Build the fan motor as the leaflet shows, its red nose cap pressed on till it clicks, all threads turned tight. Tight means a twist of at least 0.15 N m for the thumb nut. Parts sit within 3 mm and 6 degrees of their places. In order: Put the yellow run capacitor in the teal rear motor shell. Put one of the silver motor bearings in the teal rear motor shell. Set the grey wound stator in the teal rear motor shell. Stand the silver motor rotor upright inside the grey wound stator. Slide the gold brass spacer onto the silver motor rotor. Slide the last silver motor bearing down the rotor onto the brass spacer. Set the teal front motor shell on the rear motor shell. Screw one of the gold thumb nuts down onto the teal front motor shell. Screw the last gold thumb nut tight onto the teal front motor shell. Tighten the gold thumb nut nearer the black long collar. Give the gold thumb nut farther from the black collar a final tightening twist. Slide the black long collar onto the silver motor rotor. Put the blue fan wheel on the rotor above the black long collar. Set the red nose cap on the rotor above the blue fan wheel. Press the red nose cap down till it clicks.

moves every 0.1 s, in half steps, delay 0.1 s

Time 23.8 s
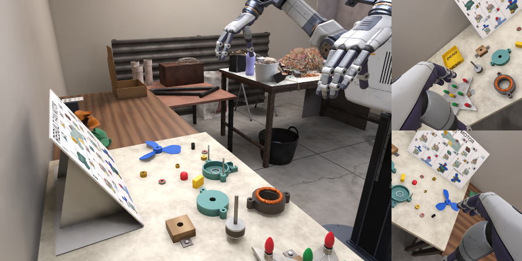C522 R535529500500600500408500460096t515488623i521606624m504606625r487607622l472604602e592477586 L575532393500600500592500540096t515512623i521394624m504394625r487393622l472396602e652515348

hold
B505500500
B518500500
B533500500
B540500500
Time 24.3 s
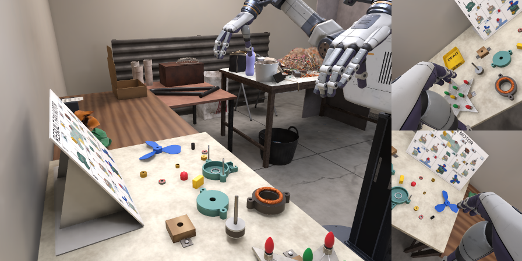C522 R532528499499600500408499460096t515488623i521606624m504606625r487607622l472604602e589477585 L572531391499600500592501540096t515512623i521394624m504394625r487393622l472396602e650515347

B537500500
B523499500
hold
hold
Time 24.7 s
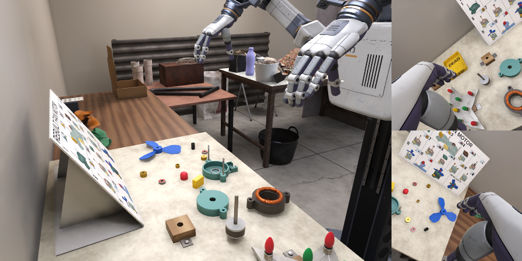C522 R516530492501600500408501460096t515488623i521606624m504606625r487607622l472604602e576477579 L556533385501600501592499540096t515512623i521394624m504394625r487393622l472396602e636515341

hold
hold
hold
hold
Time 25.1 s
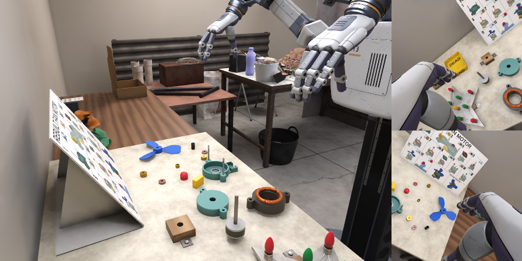C522 R519528494500600500408500460096t515488623i521606624m504606625r487607622l472604602e576477580 L559531386500600500592500540096t515512623i521394624m504394625r487393622l472396602e636515341

hold
hold
hold
hold
